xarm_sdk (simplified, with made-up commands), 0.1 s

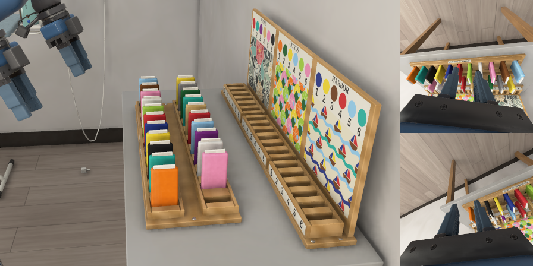R 394 -10 1048, 42 0 -91, 0 100 0, 33. L 393 249 1048, 42 0 -91, 0 100 0, 33. Base. Camera 858 -769 1412, -15 89 -44, 98 18 3
right.set_servo_cartesian([394.1, -9.7, 1048.0, 179.9, 25.1, -179.9])
right.set_gripper_position(297)
left.set_servo_cartesian([393.5, 249.4, 1048.0, 180.0, 25.0, 180.0])
left.set_gripper_position(295)
base.move(0.0, 0.0, 0.0)

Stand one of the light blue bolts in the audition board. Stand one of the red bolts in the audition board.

right.set_servo_cartesian([394.2, -9.6, 1032.8, 179.9, 25.1, -179.9])
left.set_servo_cartesian([392.8, 250.1, 1031.7, 180.0, 24.9, 180.0])
